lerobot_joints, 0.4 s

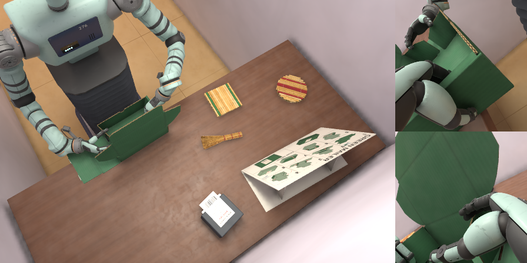R joints 1 14 -6 106 114 -54 10, 415 -87 861, -5 99 -9, 98 6 17, 66, tips 20 3 106, 18 82 106, 6 81 106. L joints 24 31 -20 115 96 -105 -7, 388 124 812, 0 0 -100, -10 99 0, 21, tips 12 -24 103, 18 -57 104, 4 -59 105. Torso joints 226. Base. Camera 959 -75 2051, -29 23 -93, 56 83 3
{"right_j1.pos": 1.0, "right_j2.pos": 14.4, "right_j3.pos": -6.0, "right_j4.pos": 105.5, "right_j5.pos": 114.4, "right_j6.pos": -54.3, "right_j7.pos": 10.1, "right_grip.pos": 82, "right_thumb_x.pos": 20.4, "right_thumb_y.pos": 3.1, "right_thumb_z.pos": 106.1, "right_index_x.pos": 17.7, "right_index_y.pos": 81.7, "right_index_z.pos": 105.6, "right_middle_x.pos": 6.0, "right_middle_y.pos": 81.5, "right_middle_z.pos": 105.5, "left_j1.pos": 23.6, "left_j2.pos": 31.2, "left_j3.pos": -19.7, "left_j4.pos": 115.4, "left_j5.pos": 96.3, "left_j6.pos": -104.8, "left_j7.pos": -7.4, "left_grip.pos": 26, "left_thumb_x.pos": 12.4, "left_thumb_y.pos": -24.0, "left_thumb_z.pos": 103.4, "left_index_x.pos": 17.5, "left_index_y.pos": -56.8, "left_index_z.pos": 104.4, "left_middle_x.pos": 3.6, "left_middle_y.pos": -58.9, "left_middle_z.pos": 104.6, "t1.pos": 226.4, "forward.pos": 0.0, "left.pos": 0.0, "turn_left.pos": 0.0}

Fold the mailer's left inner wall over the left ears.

{"right_j1.pos": 1.0, "right_j2.pos": 14.2, "right_j3.pos": -5.9, "right_j4.pos": 104.9, "right_j5.pos": 114.8, "right_j6.pos": -54.6, "right_j7.pos": 9.5, "right_grip.pos": 89, "right_thumb_x.pos": 12.9, "right_thumb_y.pos": -1.9, "right_thumb_z.pos": 105.1, "right_index_x.pos": 17.6, "right_index_y.pos": 81.2, "right_index_z.pos": 105.5, "right_middle_x.pos": 3.6, "right_middle_y.pos": 81.6, "right_middle_z.pos": 105.4, "left_j1.pos": 23.6, "left_j2.pos": 31.6, "left_j3.pos": -19.5, "left_j4.pos": 115.5, "left_j5.pos": 96.7, "left_j6.pos": -104.8, "left_j7.pos": -7.4, "left_grip.pos": 0, "left_thumb_x.pos": 13.4, "left_thumb_y.pos": -41.4, "left_thumb_z.pos": 98.4, "left_index_x.pos": 17.4, "left_index_y.pos": -45.9, "left_index_z.pos": 102.4, "left_middle_x.pos": 3.6, "left_middle_y.pos": -52.5, "left_middle_z.pos": 103.6, "t1.pos": 226.1, "forward.pos": 0.0, "left.pos": 0.0, "turn_left.pos": 0.0}
